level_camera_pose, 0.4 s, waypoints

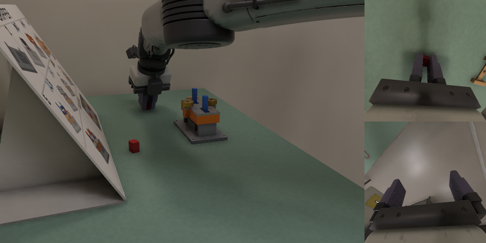R 368 -57 733, -12 99 -8, 15 10 98, 94. L -93 242 844, -17 92 35, 90 0 43, 14. Base. Camera 264, 0 33 94, 100 -1 0
R592486433488599492515510598094 L477561461483592535590500543014 B500500500

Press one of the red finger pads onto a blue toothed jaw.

L482541456479593529578498563000
